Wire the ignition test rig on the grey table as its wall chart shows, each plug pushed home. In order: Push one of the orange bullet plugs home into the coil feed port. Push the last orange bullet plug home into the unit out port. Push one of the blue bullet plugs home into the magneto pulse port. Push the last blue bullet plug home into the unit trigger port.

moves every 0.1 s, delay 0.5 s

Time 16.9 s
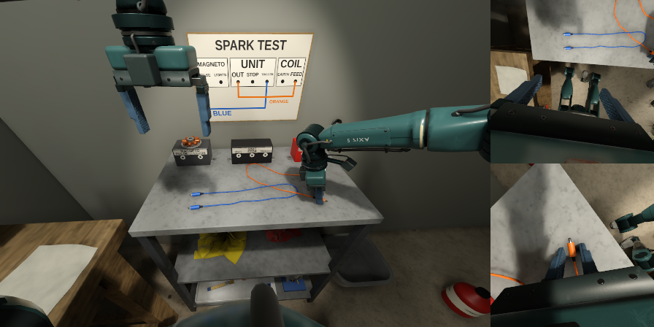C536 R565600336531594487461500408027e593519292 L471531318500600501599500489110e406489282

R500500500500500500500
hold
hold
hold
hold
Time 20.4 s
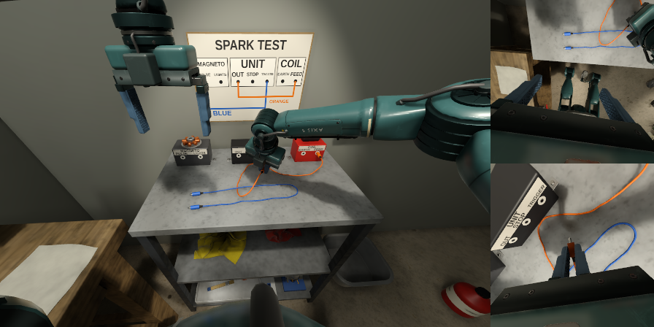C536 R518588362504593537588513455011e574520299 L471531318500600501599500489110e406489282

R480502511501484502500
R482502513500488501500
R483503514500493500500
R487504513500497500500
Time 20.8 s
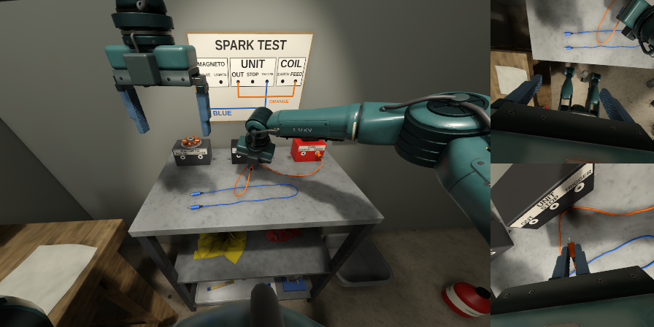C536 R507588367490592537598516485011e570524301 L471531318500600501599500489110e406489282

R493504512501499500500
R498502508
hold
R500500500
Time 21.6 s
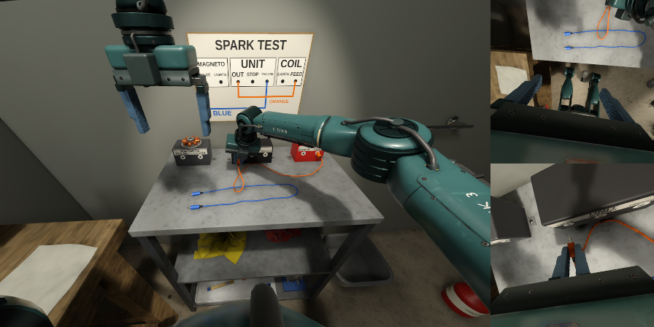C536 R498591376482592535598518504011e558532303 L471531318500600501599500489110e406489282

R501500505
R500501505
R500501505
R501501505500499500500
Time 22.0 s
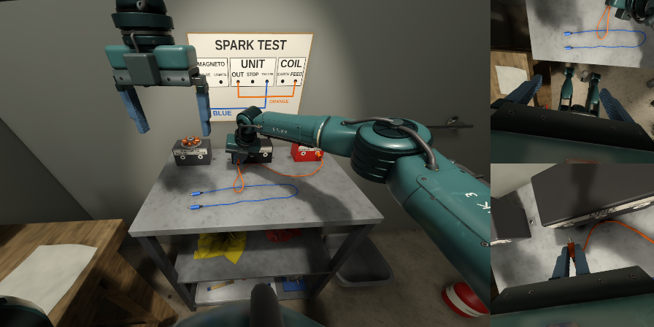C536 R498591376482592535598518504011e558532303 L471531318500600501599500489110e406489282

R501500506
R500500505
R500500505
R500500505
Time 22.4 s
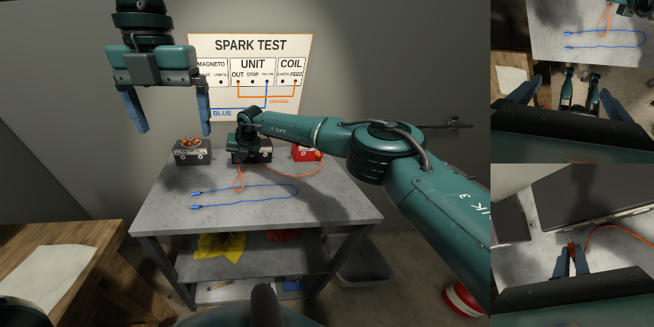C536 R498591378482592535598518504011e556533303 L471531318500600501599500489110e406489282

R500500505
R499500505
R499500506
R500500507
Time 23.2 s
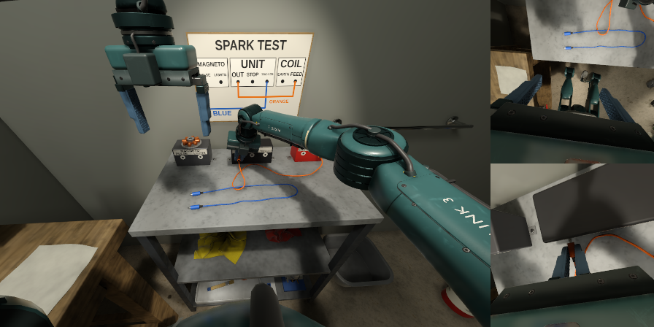C536 R498591383482592534598518505011e551535303 L471531318500600501599500489110e406489283

hold
R500500508
hold
hold
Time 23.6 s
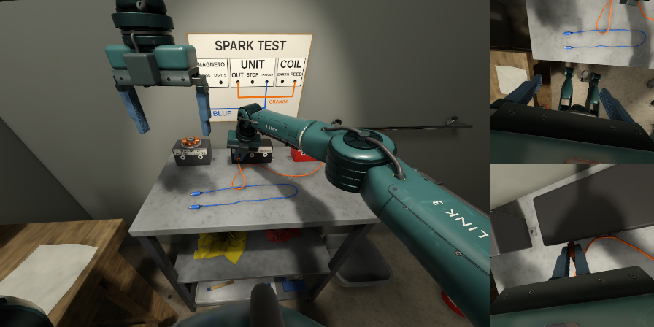C536 R498591384482593533598518505011e547537302 L471531318500600501599500489110e406489283

R500500505
R500500501
R500500499
R500500498
hold
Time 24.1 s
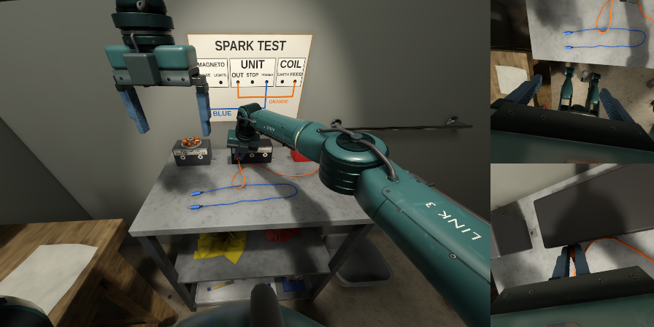C536 R498591384482593532598518505011e545537302 L471531319500600501599500489110e406489283

hold
R500500500500500500500
hold
hold
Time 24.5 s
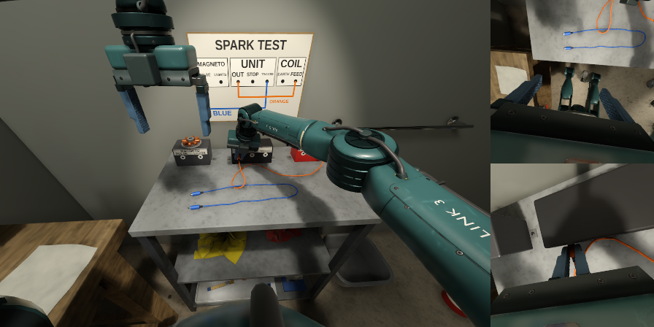C536 R498591384481592535598518505011e550536302 L471531318500600501599500489110e406489282

hold
R500500499500500500516
hold
hold
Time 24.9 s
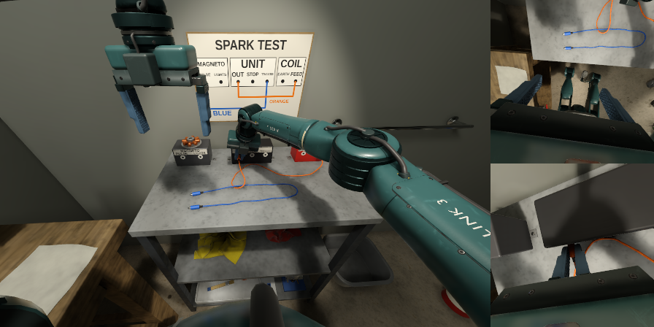C536 R498591384481592535598518505011e550536302 L471531318500600501599500489110e406489282

hold
hold
hold
R503492495499500500500 L499505502500498500460
R507483490 L499511505501495500460
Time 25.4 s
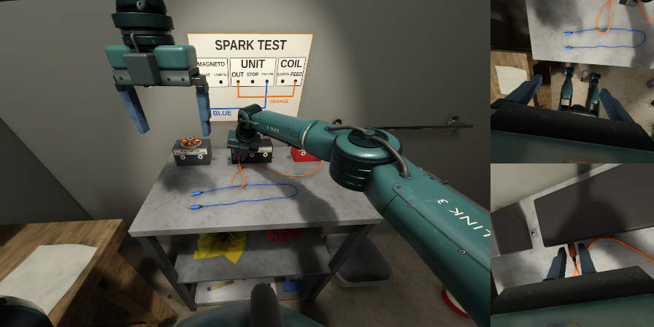C536 R498591384481592535598518505027e550536302 L471531318500600501599500489110e406489282

R515475483499501499500 L499514507501490500460
R523473477500501498500 L499515508502486500460
R532475472500501497500 L498517509502482500460
R537478468499501497500 L497517509503481500460
R540482466499501497500 L497518510503480501460e502498499
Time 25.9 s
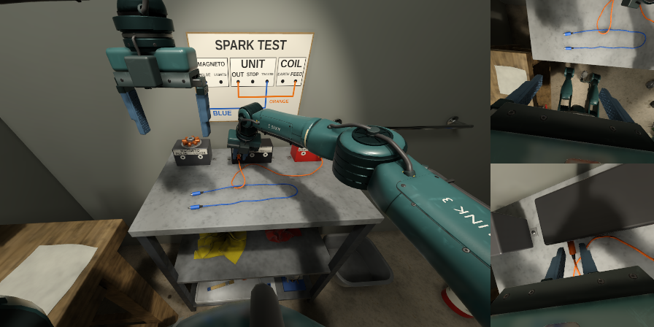C536 R500588382481592534598518505027e554533303 L470533319500600501600500492099e406490283

R541484465499501497500 L497518509502480501464e503497500
R542485465499501497500 L498517509502481501500e504498502
R542484466499501497500 L497518510503481501500
R542484466499501497500 L497518510503481501500
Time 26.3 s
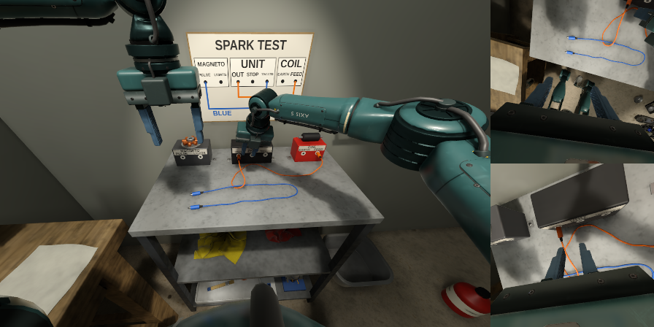C536 R513576368486593535599514503027e573522300 L469541324499600504598500519059e405491284

R543484465499501497500 L497518509502480501500
R543485465499501497500 L497517509502480502500
R542485466499501497500e536492466 L497517509502481502500
R542484466499501497500 L497518509502481502500e504507510
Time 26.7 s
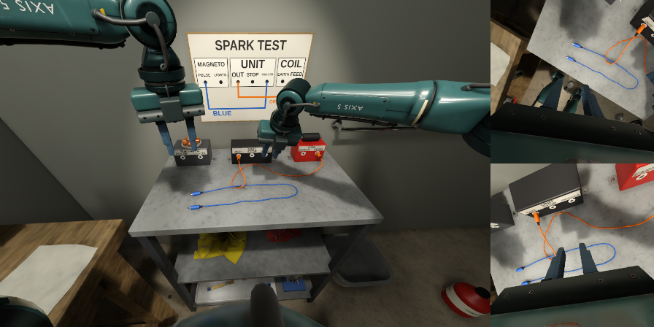C536 R530569353490593535599510502027e593515291 L468549328496600507589500547027e407490284

R542484465499501497500 L497518509502481502500
R542484466499501497500 L497518509502481502500
R542484466499501497500 L497518508502480502500e504511512
R540485467499501497500 L497518508501480502500
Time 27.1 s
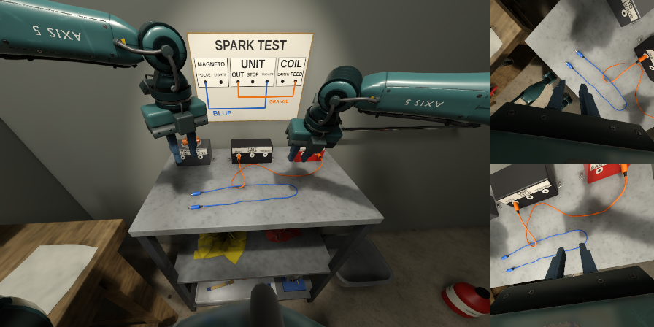C536 R548563338494593535600506501027e609511277 L467556332492599508572500570027e409490287

R536486470499501497500 L496518509501480502500
R531488475 L497518509501481503500e506511512
R526491479 L497518508501481503500e505513513
R519494485 L497518508501481502500
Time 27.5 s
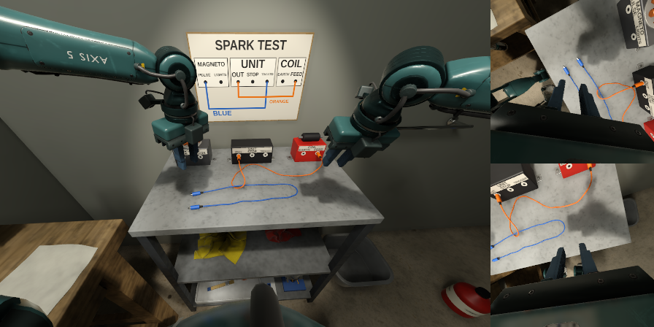C536 R565556323498594535600502499027e622512261 L466564335486599507549500587027e411494291

R512495489 L498517507501481502500
R506497494 L498518507500481503500e506514511
L497518507500481503500e505517512
L497518506500481502500
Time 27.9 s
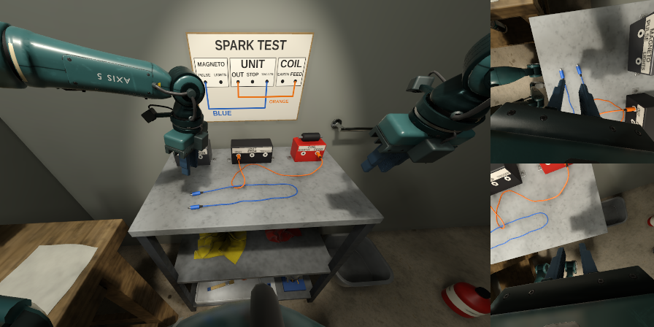C536 R576552313500594535600500499027e630517247 L465572339481598504522500598027e414499296

L498517505500483502500
L499517504500487502500
L499517504500491501500e503512507
L499515504e499514506
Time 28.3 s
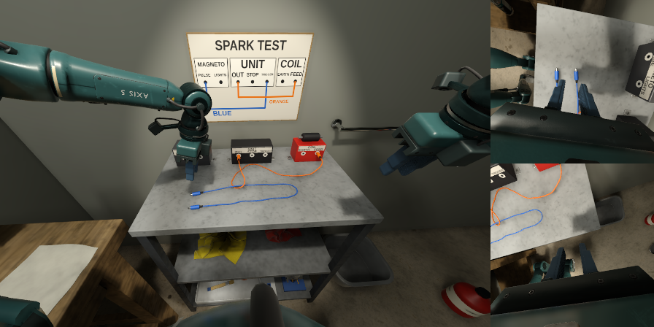C536 R579550311500594534600500499027e632518243 L464579342477597498494500600027e417504301

L499514502500499500500e498513505
L499508501e499508503
L500503500
hold
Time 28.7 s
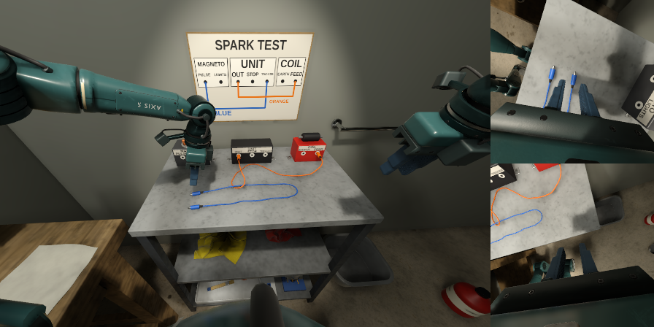C536 R579550311500594534600500499027e631518244 L463586344476597494476500597027e420508304

hold
L500507501
L500514501
L500519501
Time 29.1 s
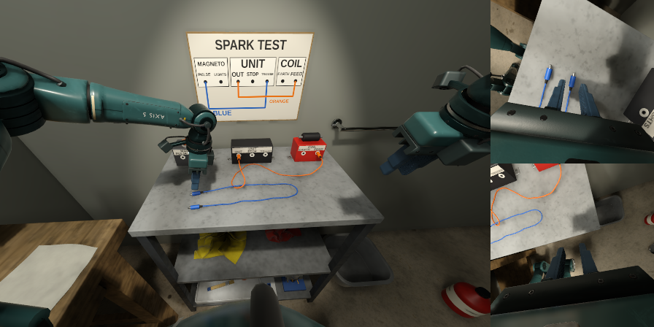C536 R579550311500594534600500499027e632518244 L463589344476597494476500597027e419512306

L500520501
L500518500
L499513500
L500508500
L500505500
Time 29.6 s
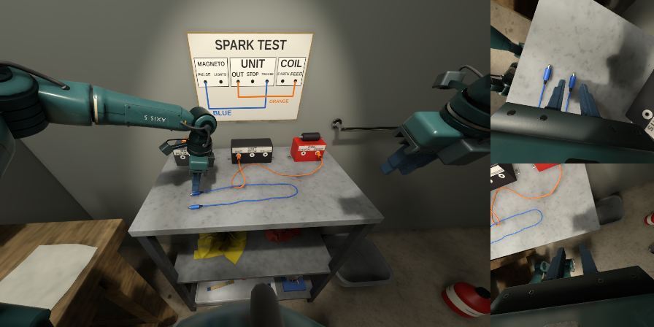C536 R579550311500594534600500499027e632518244 L463593344476597494476500597027e420514307

hold
L500500500500499500500
L500500500500499500473
hold
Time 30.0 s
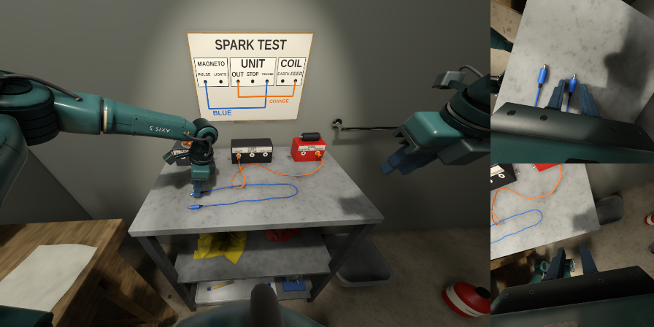C536 R579550311500594534600500499027e632518244 L463599345476597494476500597027e420517308

hold
hold
hold
hold
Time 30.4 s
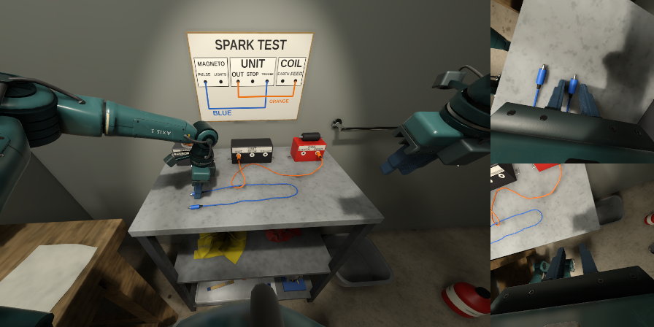C536 R579550311500594534600500499027e632518244 L463600345476597494475500597024e420517308

hold
hold
L499495500500503500500
L499491501500506500500
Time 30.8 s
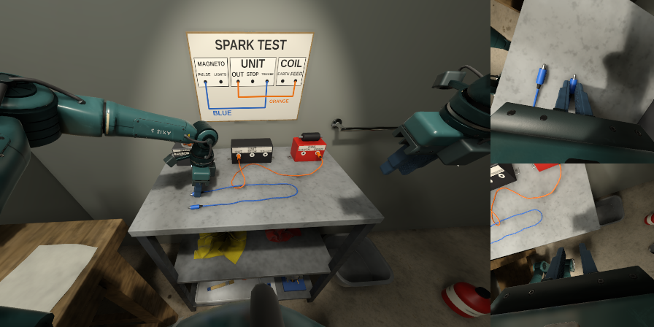C536 R579550311500594534600500499027e632518244 L463600345476597494475500597012e420517308

L499489502500510500500
L499489503500514500500
L497488504500517500500
L496488505500519500500
L495488507500519500500
L494490508500519500500
L493492509500519501500e494496496
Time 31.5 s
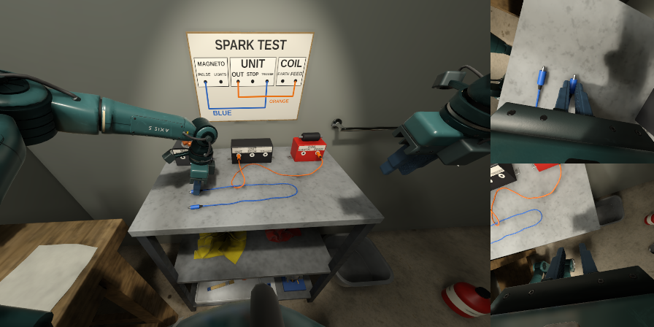C536 R579550311500594534600500499027e632518244 L463596345475597497489500599012e419515307

L492493510500519501500e495495496
L491494511500519500500
L491496511500519500500
L491498511500519500500
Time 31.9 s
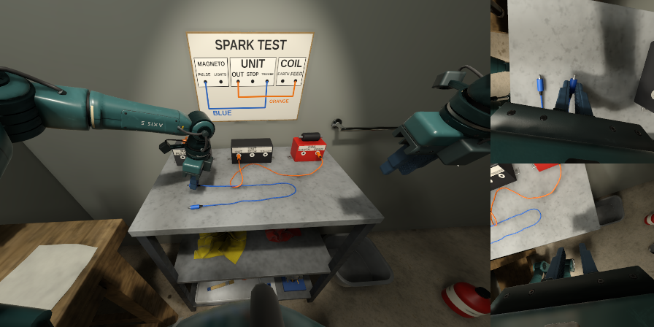C536 R579550311500594534600500499027e631518244 L461591348476597504517500599012e416514305

L491498512500519500500
L491499512500519500500
L491500511501519500500
L492501511501519500500
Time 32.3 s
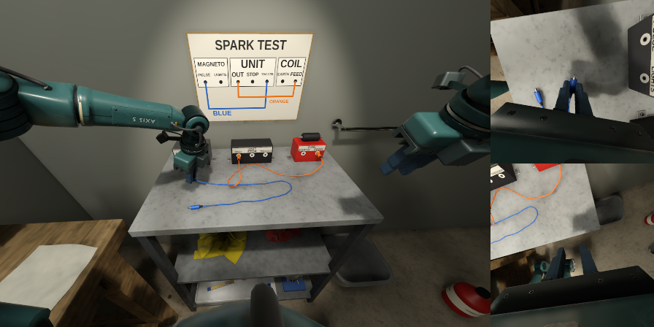C536 R579551311500594534600500499027e632518244 L457589352477597511544500590012e413513304

L492500511500519500500
L492500511500519500500
L492501511500519500500
L492502511500519500500
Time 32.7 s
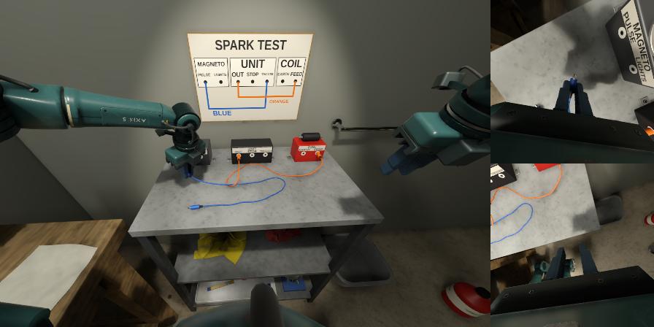C536 R579551311500594534600500499027e632518244 L454588357480597516564500577012e409514302

L492501512500519500500e494503497
L492501512500519500500e495502497
L493501512500519500500
L494502511500518500500
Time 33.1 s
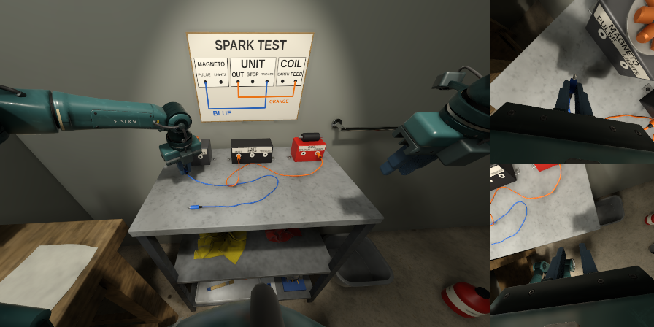C536 R579551311500594534600500499027e632518244 L451589362486597522583500556012e405517300

L495502510500517500500
L496501509500514500500
L497502509500511500500
L497502510501506500500
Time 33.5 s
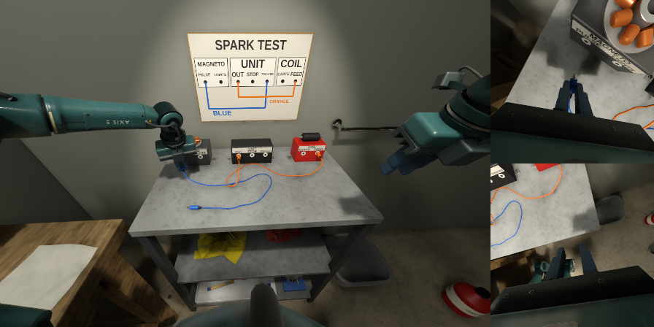C536 R579551311500594534600500499027e632518244 L448589367492597525595500530012e403518299

L497503511
L498502508
L499501503500500500500
hold
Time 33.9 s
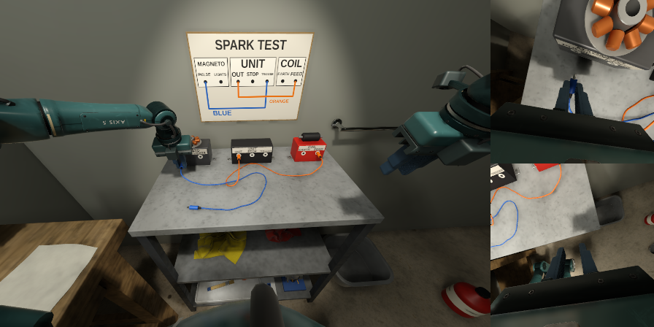C536 R579550311500594534600500499027e632518244 L446590371498597526600500508012e402521299

hold
L500500501
L499499503
L497499504
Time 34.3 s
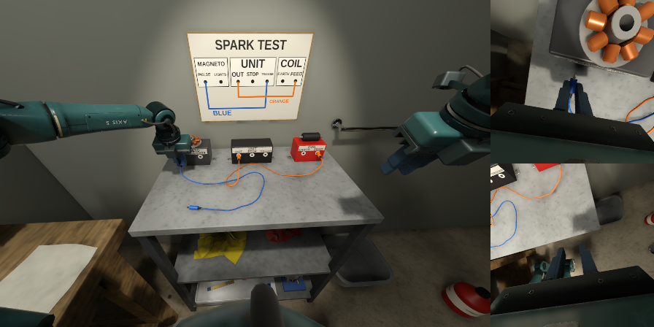C536 R579550311500594534600500499027e632518244 L445591375499596526600500505012e403522301

L497500504
L497500504
L497500505
L497500505499500500500
L498500505
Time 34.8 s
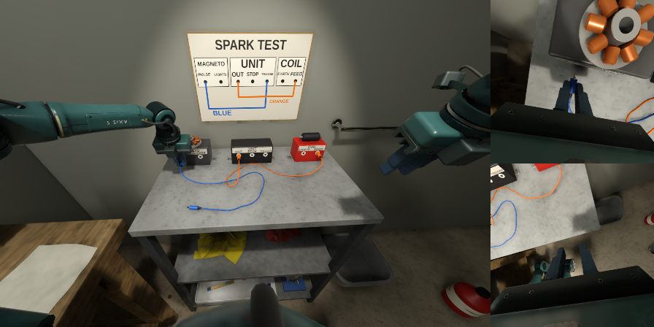C536 R579550311500594534600500499027e631518244 L444590376499596526600500504012e403522301

L499500505
L499500505
L499500505
L500500505
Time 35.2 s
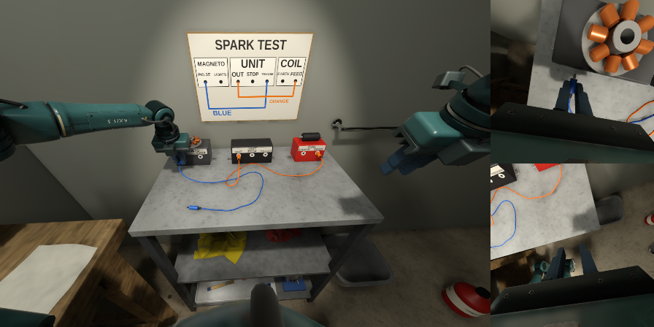C536 R579550311500594534600500499027e632518244 L443590377499597526600500505012e404523302

L500500506
L500500507
L499501508
L499501509
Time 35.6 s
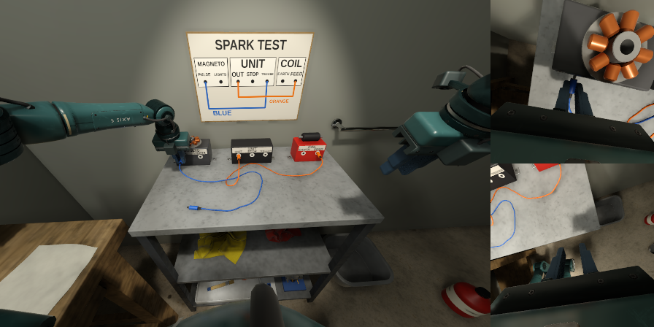C536 R579550311500594534600500499027e632518244 L442590380499597525600500505012e405523303

L499501511
R500501502 L499501512
hold
L499501510
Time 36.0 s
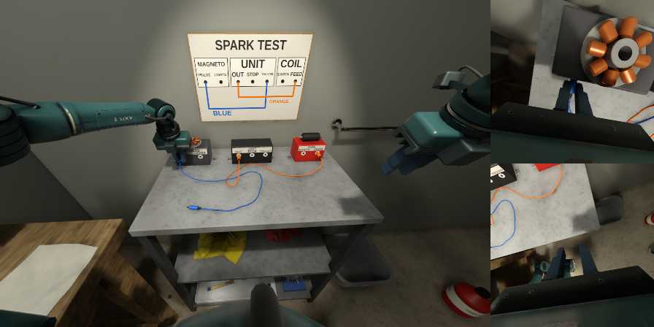C536 R579550311500594534600500499027e632518244 L442590381499597524600500505012e407524304

L499501510503500500500
hold
hold
L500501505
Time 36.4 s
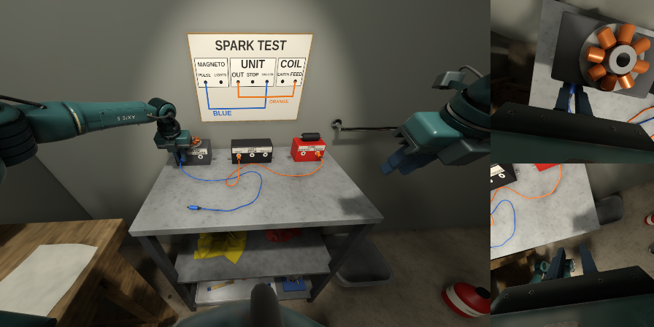C536 R579550311500594535600500499027e631518244 L442590382499597523600500504012e408524305

L500500502
L500500499
L500500498
hold
hold
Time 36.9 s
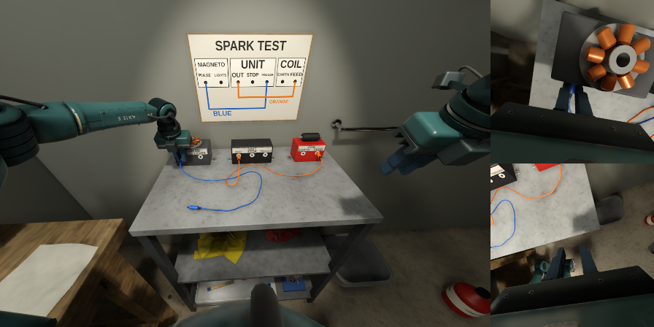C536 R579550311500594534600500499027e632518244 L442590382499597524600500504012e408524305

L500500500500500500500
hold
hold
hold
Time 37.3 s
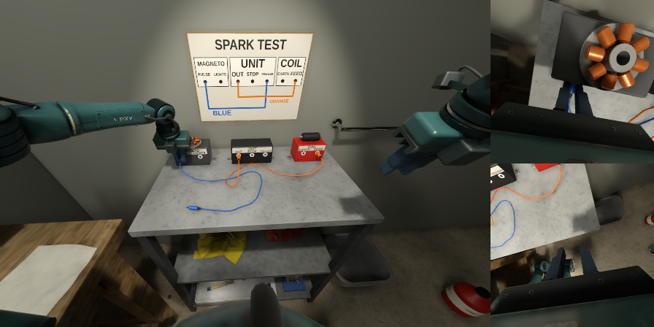C536 R579550311500594534600500499027e632518243 L442590381499596526600500504012e406524303

L500500499500500500516
hold
hold
hold
hold
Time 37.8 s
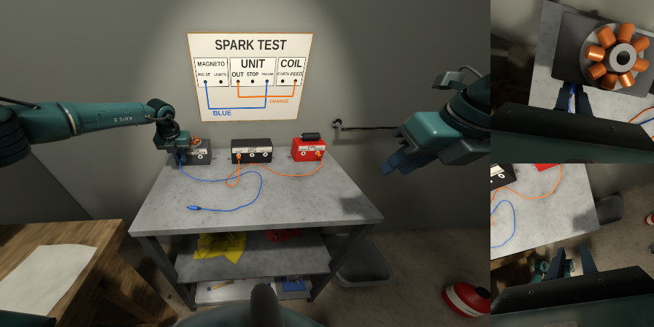C536 R579550311500594534600500499027e632518244 L442590382499596526600500504012e406524303

hold
hold
hold
hold
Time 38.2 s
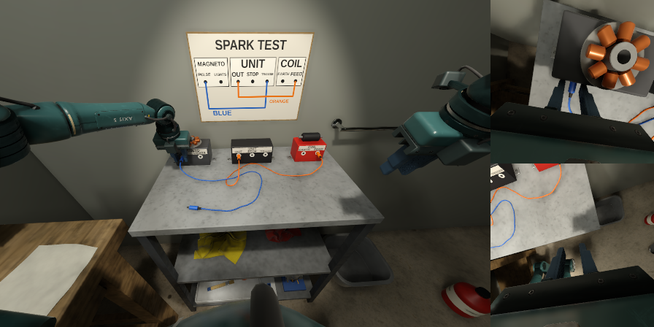C536 R579550311500594534600500499027e632518244 L442590381499596526600500504028e406524303

L500500501499500500500
hold
L501500500
hold
L500499499
L500493496
L502485491
L507480482500498500500
L511480474500495500500
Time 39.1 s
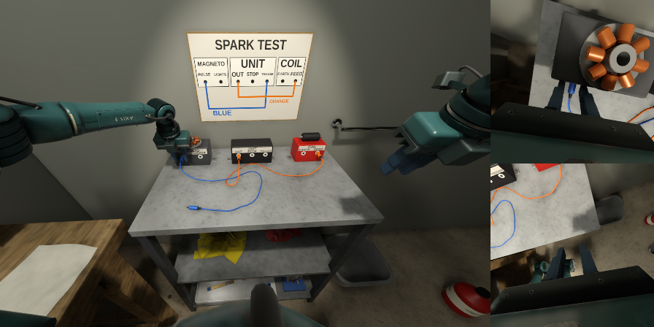C536 R579550311500594534600500499027e632518244 L442590381499597525600500504028e406524303

L512486474501490500500
L510493478501484500500
L509498480501481500500
L509499481501480501500
